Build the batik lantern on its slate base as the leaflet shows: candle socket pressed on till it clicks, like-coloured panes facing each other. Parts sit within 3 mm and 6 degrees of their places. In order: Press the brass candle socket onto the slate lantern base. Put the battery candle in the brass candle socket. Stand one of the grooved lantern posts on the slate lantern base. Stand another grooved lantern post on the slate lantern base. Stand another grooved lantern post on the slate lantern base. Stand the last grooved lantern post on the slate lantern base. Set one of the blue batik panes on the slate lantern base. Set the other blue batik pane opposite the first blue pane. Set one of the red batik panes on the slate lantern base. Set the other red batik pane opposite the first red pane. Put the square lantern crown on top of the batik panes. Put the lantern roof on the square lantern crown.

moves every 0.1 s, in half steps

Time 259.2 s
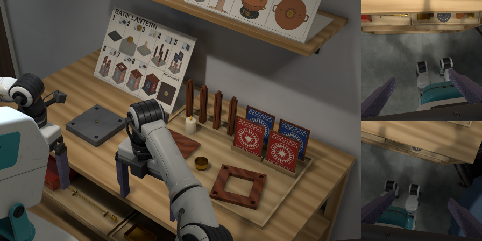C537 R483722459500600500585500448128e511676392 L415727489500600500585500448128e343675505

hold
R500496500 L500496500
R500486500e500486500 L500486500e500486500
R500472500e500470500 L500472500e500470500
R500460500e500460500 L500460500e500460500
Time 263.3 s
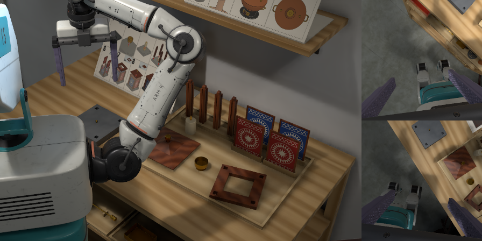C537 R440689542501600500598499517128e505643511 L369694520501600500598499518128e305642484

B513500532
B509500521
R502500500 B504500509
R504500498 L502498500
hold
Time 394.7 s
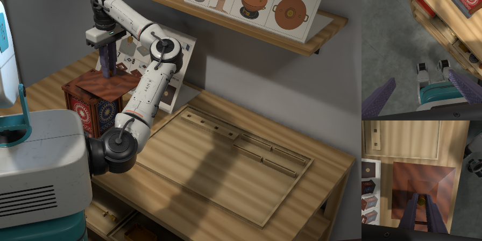C537 R442725609500600499434500425019e490674553 L364694521500600500597500524128e302642481

R422506542
R438508534
R460512524502502502500
R482514512
R496514504
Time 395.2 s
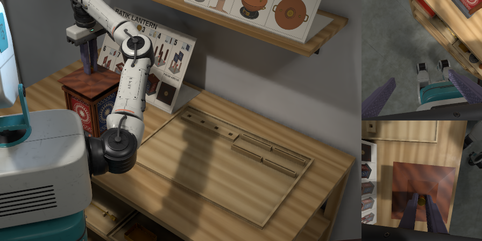C537 R428728616500600500433499426019e473676558 L364694521500600500597500524128e302642481

hold
hold
hold
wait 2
R502504500500500498500
R502508500
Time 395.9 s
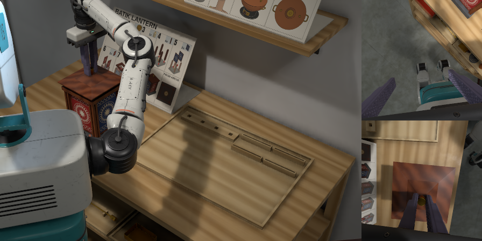C537 R428729617500600500433500426019e473676558 L364694521500600500597500525128e302642481

R500512500
R500512500
R500512498
R500510498
R500506500
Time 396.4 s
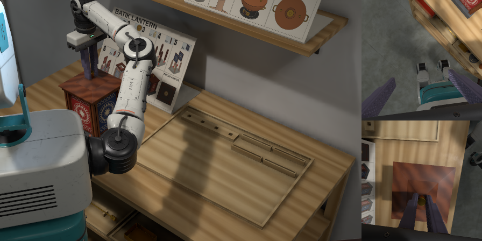C537 R428733616500600500433500425019e474678558 L364694521500600500597500525128e302642481

hold
hold
R502502500500500500521
hold
hold
R500502500
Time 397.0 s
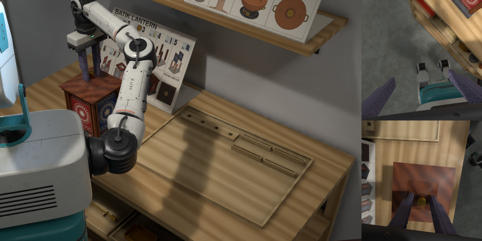C537 R428733616500600500433500426040e474678558 L364694521500600500597500524128e302642481

R498498500
R498480500
R500460498
R498454492
R494458484
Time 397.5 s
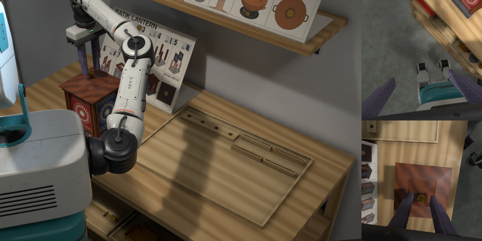C537 R428727616500600500433500426040e473675558 L364694521500600500597500525128e302642481

R486462464
R478468440
R470480420e532474484
R466492408500500500500
R468496410
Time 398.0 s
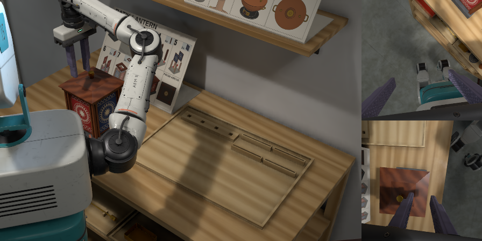C537 R422720599501600501433501426040e480669554 L364694521500600500597500524128e302642481

R470496422
R478496442
R486494462
R494494480
R498498494
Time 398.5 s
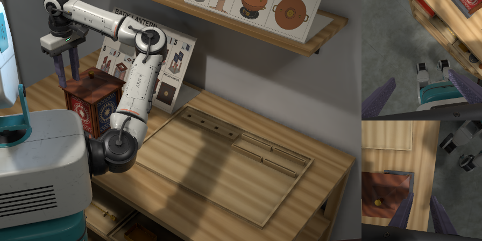C537 R416718585501600501433501426040e482667552 L364694521500600500597500525128e302642481

hold
hold
hold
hold
hold
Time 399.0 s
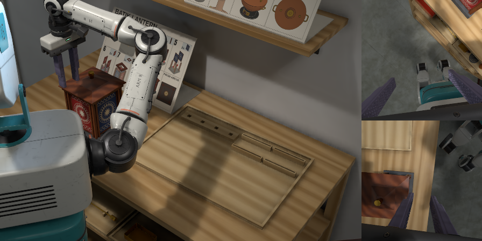C537 R416718585500600501433501426040e482667552 L364694521500600500597500525128e302642481

hold
hold
hold
hold
hold
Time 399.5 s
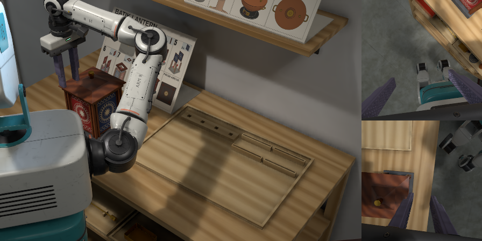C537 R416718585500600500433501426040e482667552 L364694521500600500597500524128e302642481

done
